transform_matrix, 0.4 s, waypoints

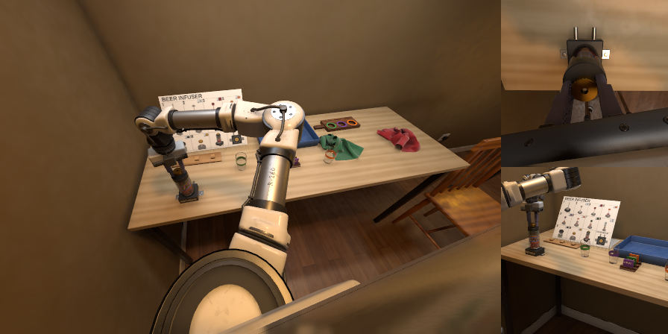R 716 119 170, 1 1 -100, 13 -99 0, 31. Camera 245 -23 662, 63 -20 -75, -30 -95 0
matrix: 0.992 0.128 0.009 0.716 0.128 -0.992 0.005 0.119 0.010 -0.004 -1.000 0.170; gripper: 0.031

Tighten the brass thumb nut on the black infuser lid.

matrix: 0.731 -0.682 0.007 0.715 -0.682 -0.731 0.003 0.119 0.003 -0.007 -1.000 0.170; gripper: 0.027
